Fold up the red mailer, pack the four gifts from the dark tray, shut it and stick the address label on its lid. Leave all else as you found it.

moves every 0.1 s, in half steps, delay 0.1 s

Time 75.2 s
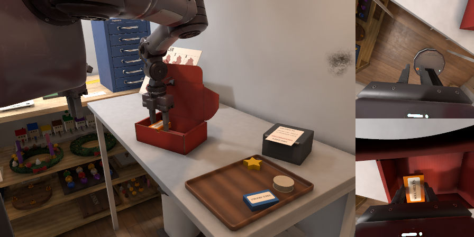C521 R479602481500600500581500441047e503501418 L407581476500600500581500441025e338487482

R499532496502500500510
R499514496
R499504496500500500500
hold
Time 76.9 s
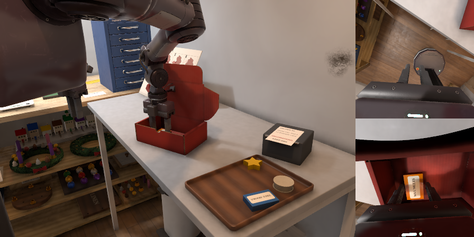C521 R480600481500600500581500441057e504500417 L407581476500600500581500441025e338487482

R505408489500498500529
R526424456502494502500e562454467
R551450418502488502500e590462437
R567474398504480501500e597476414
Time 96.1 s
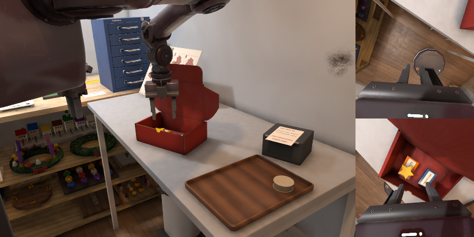C521 R490584467500600500600500496066e522486406 L407581476500600500581500441025e338487482

R592494409500534502500e574490409
R591496411500536500500e564492408
R590500409498538500500
R590502409498540500500
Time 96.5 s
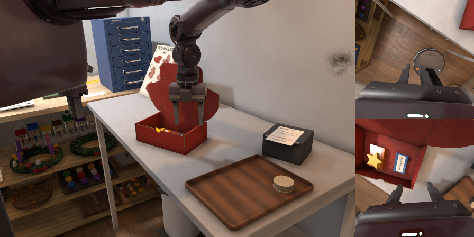C521 R510583447500600501595500469066e538484384 L407581476500600500581500441025e338487482

R590504409500540500500
R590504409500540500500e527500399 Le505502503
R590506409500540500500e517500403
R591506411500538500500e507500406
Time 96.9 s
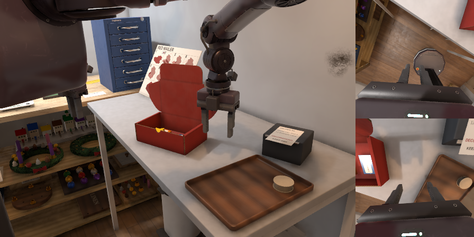C521 R531584427500600501581501441066e544485361 L407581476500600500581500441025e338487482

R591508411498536500500e504502415
R589510411498534500500e500504423
R589514411500532500500e494504426
R583518416500526498500
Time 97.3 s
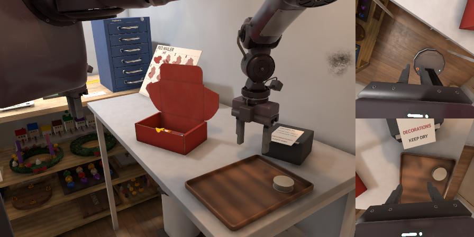C521 R551587408499600501562501422066e544485341 L407581476500600500581500441025e338487482

R569526428500518498500
R551530447
R528520472500502500500
hold
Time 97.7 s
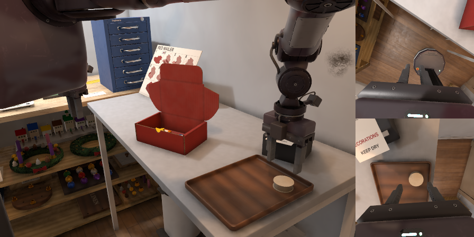C521 R563593396499600501556501417066e542487334 L407581476500600500581500441025e338487482

hold
hold
hold
hold
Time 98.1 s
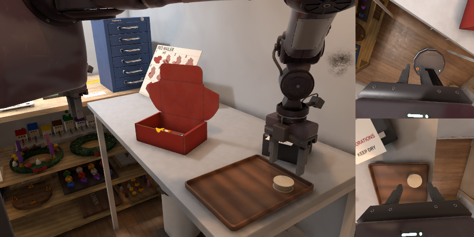C521 R563593396500600500556501417066e542487334 L407581476500600500581500441025e338487482

hold
R496498501
hold
hold
hold
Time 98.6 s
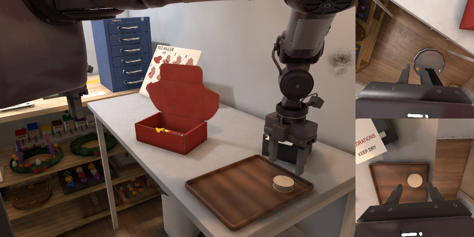C521 R563592397500600500556501417066e542487334 L407581476500600500581500441025e338487482

R498526500
R498552502
R498556500
R498546500
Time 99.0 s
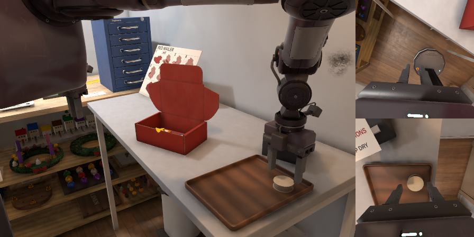C521 R563601397499600500556501417066e543490338 L407581476500600500581500441025e338487482

R498532498
R498518498
R498506498
hold
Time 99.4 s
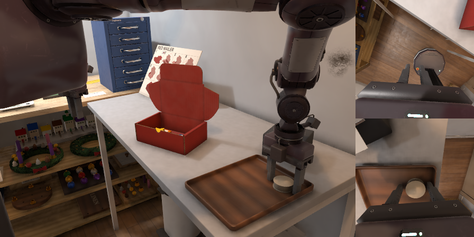C521 R563607397500600500556501417066e543492340 L407581476500600500581500441025e338487482

hold
R498498498500500500478
hold
hold
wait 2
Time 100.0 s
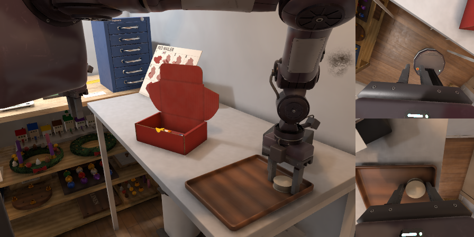C521 R563607397499600500556501417049e543492340 L407581476500600500581500441025e338487482

hold
hold
R498498500500500500495
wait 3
R494462503e502484498
R486428514e501472492
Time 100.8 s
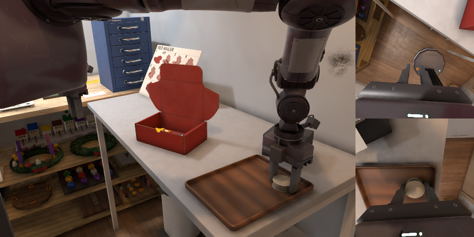C521 R562606397499600500556500417048e543491339 L407581476500600500581500441025e338487482

R458428546500492498500e504478516
R430446576500482500500e509486547
R416458594500474500500
R412466597500470500500
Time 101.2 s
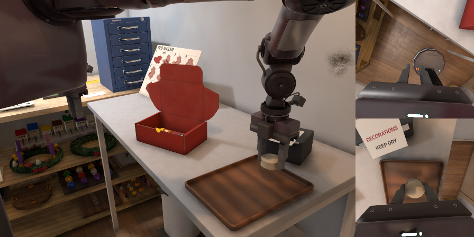C521 R552592409500600501563501422048e544487346 L407581476500600501581500441025e338487482

R408472597500468500500
R408476591500468500500e496492600
R408478591500466500500e486490607
R408482591500466500500e477494610
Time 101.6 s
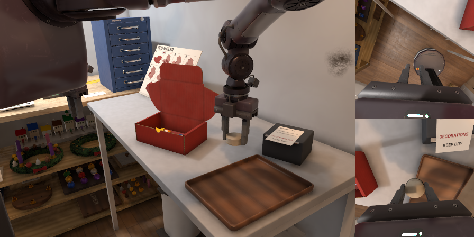C521 R532586431500600500580500440048e543485368 L407581476500600500581500441025e338487482

R406486592500468500500e469500611
R404488592502470500500e460502606
R403494590502472502500e450504604
R407500586500476502500e439508601
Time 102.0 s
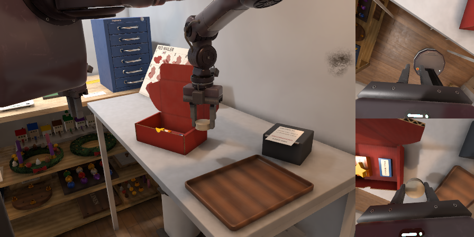C521 R511583452500600500592500461048e534485391 L407581476500600500581500441025e338487482

R421512571500482500500
R440522551502490500500
R467516527
hold
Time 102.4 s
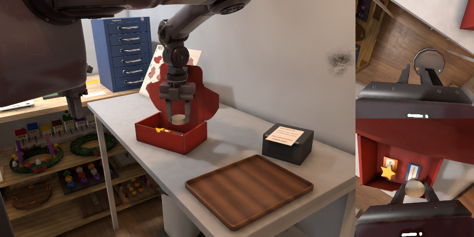C521 R495587466500600500596500472048e524488404 L407581476500600500581500441025e338487482

hold
hold
hold
hold
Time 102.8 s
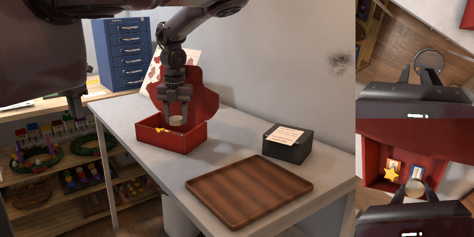C521 R495587466499600501596501472048e524489404 L407581476500600500581500441025e338487482

hold
R501500496
hold
hold
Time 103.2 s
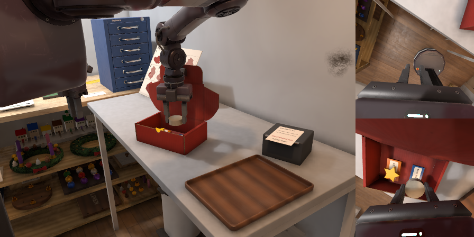C521 R495587466500600500596500472048e524489404 L407581476500600500581500442025e338487482

R501498496
hold
R500512498
R500540498
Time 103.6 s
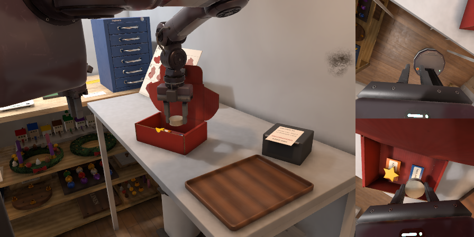C521 R495587466500600501596501472048e524489404 L407581476500600500581500441025e338487482

R501556496
R501554496
R502544498
R500534498e487514510
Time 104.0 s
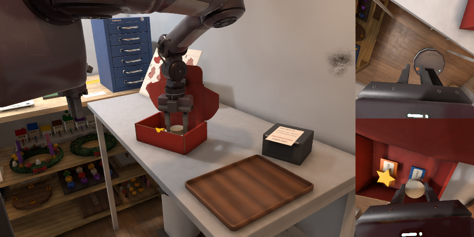C521 R495599466499600500596501472048e522496406 L407581476500600500581500441025e338487482

R499520496500500500510
hold
hold
hold
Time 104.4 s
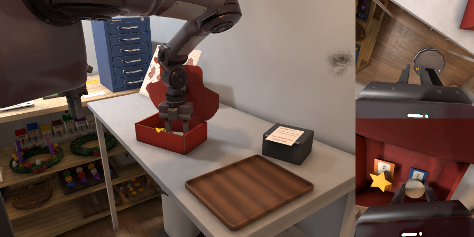C521 R495603466500600500596500472055e521497406 L407581476500600500581500441025e338487482

hold
hold
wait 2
R500476498 L519476507500528500515
R500452498 L539454519500560500500
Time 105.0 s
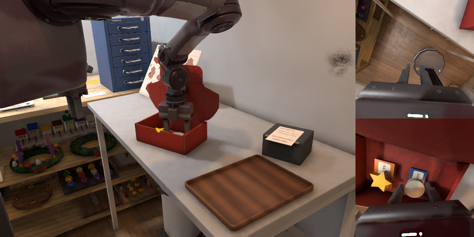C521 R495602466500600500596500472058e521496406 L407581476500600500579500439025e339486483

R503436495 L548452524500582500500e541474523
R503428494500496500482 L547462522500594500500e545464522
R505430481500474500500 L547466522500600498500e545466518
R509442464500450500500 L543470520500600498500e545470516
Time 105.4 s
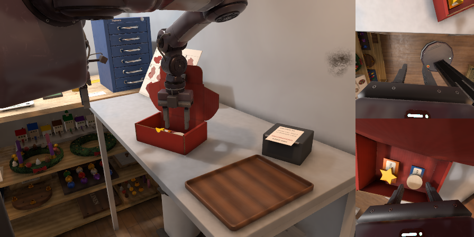C521 R495588466500600500597501476058e525488403 L418571482501600500526499404040e348480487

R507460451500428500500 L539476519502600498500e544464512
R500474441502412500500 L539480519502602498500e548468512
R500482439502408500500 L539480519502602500500e542474510
R503478445500408500500 L541480519502602498500
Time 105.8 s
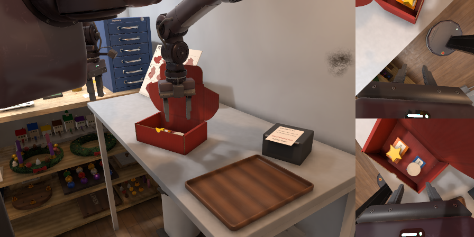C521 R496580455500600501594500534058e531478395 L427566487501600499451500413040e357473489

R506476453500406500500 L539482519502600498500
R513468464502406500500e510458470 L537482519502600498500
R519464477502406500500e505454475 L537482517502602498500
R523462489502406500500e500458482 L536482515502602498500
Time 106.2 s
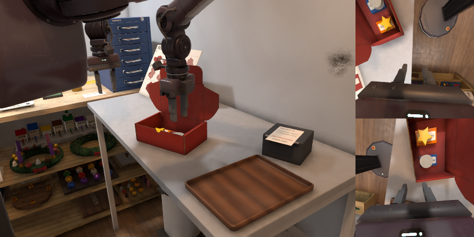C521 R499574446499600502549499587040e534469388 L435563492502600498404501471040e365469490

R526462498502406500500 L537484517503602495500
R527462504502406500500 L539484519503602495500e542476498
R526464511502406500500 L539486519502602498500e546480498
R526466515502406498500 L539484519504600497500e544486498
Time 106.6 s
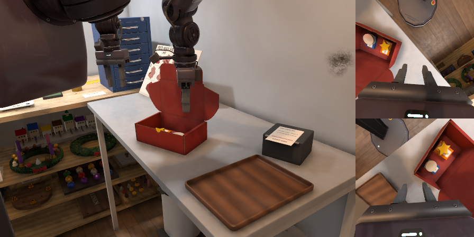C521 R504566447498600502479498598040e533461384 L444559497503600498412503547040e373464490

R527466517504406497500 L539484519504600497500e546484496
R527466519504406499500e492482501 L541484521503602495500e550480493
R527470519504406499500e494490503 L545484520503602495500e553480491
R527470520504406497500e495496507 L547484522503600495500e559480488
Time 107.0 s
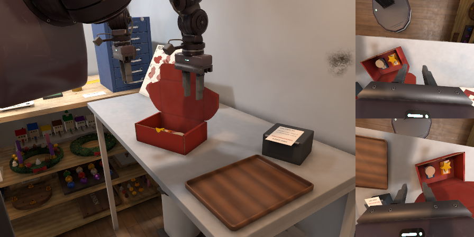C521 R511559451497600502420496560040e531456384 L453556502504600498470503595040e383459489

R530470524504406497500e491494511 L550486523504602497500e563488487
R530472526504406499500e492498513 L554488527504598497500e565502489
R532474530504404497500e488498518 L556498527503580495500e567516491
R533476532504404497500e487502524 L554508525501558496500e567520489
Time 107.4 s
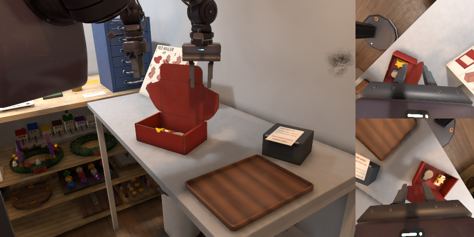C521 R517552457496600503400496492040e529454386 L465554508504600497542501591040e396459486

R535480538504406497500e486508530 L532506516502530498500
R538490541506410497500e483512539
R531514536504428497500e487528540
R522536527504448499500e491538540 L495498497500500500500
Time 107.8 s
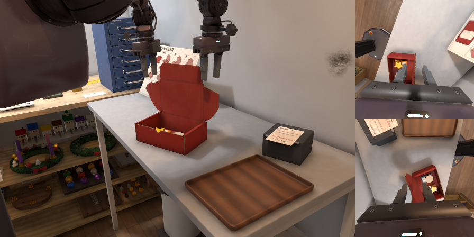C521 R526550466496600503428499431040e527457392 L471555511504600497559500581040e401460485

R512530514502472500500
hold
hold
hold
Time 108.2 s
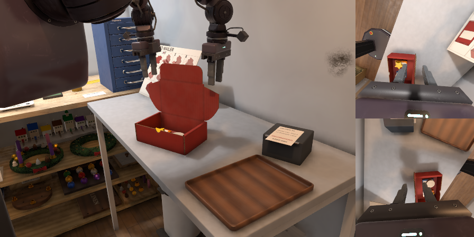C521 R528555469495600503441500419040e526460395 L471555511504600497559500581040e401460485

hold
hold
R498530498 L498528498
R496558501e503544520 L500556498
